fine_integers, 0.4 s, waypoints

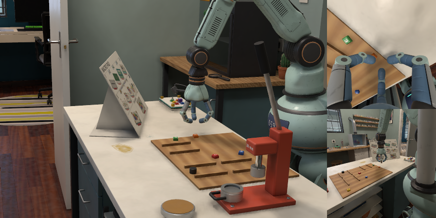R 398 -43 61, -1 -1 -100, -96 -28 1, 29, tips 0 -23 133, 20 11 132, -19 11 133. Base. Camera 1094 1587 590, -32 -91 -26, -95 32 2
39801,-4341,6052,25036,-18702,-9,2920,0,-2305,13268,1956,1105,13247,-1915,1140,13297,0,0,0

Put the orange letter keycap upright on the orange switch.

40554,-1611,3585,24380,-19758,-113,2929,0,-2299,13268,1923,1039,13272,-1930,1153,13300,2,-2,0
